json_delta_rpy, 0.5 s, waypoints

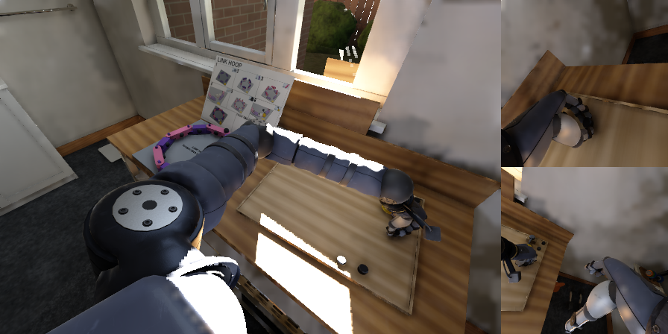R 500 -97 1061, 0 0 -100, 100 0 0, 96, tips 15 -12 123, 21 106 124, 4 106 125, -13 107 122, -28 104 102. L 601 93 756, 0 0 -100, -93 36 0, 14, tips 15 -32 124, 24 -61 125, 6 -60 125, -10 -40 63, -21 -39 57. Head 56 43. Camera 97 68 1284, 41 60 -68, 83 -56 0

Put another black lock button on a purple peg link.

{"right": {"position": {"x": 0.0, "y": -0.1, "z": 0.1}}, "left": {"position": {"x": -0.4, "y": -0.5, "z": 26.0}, "rotation": {"roll": 0.0, "pitch": -0.1, "yaw": 0.0}, "grip": 0.00, "thumb": {"thumb_x": 0.8, "thumb_y": -10.4, "thumb_z": -2.8}, "index": {"index_x": -2.0, "index_y": 6.1, "index_z": -2.1}, "middle": {"middle_x": -0.1, "middle_y": 5.0, "middle_z": -2.1}, "ring": {"ring_x": 0.1, "ring_y": -0.9, "ring_z": -5.4}, "little": {"little_x": 0.2, "little_y": -0.1, "little_z": -4.1}}, "head": {"pan": -0.2, "tilt": 0.0}}
